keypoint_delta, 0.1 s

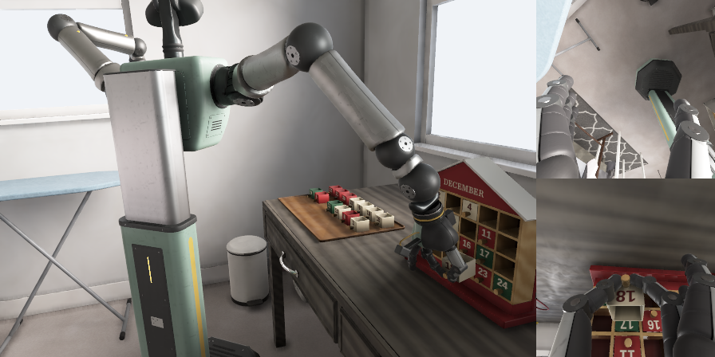R 367 416 732, 35 93 12, -41 3 91, 7, tips 0 -13 145, 23 78 145, 0 11 146, -23 81 144. L -558 105 1668, 0 100 0, 91 0 -41, 126, tips 0 76 145, 23 -74 147, 0 -74 147, -23 -74 147. Base. Camera 1303, -1 24 97, 100 5 0

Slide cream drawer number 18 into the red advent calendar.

R519500464501498508506498495t500510496i500500500m500486493r500501499 L500500500500500500500500500 B500500500
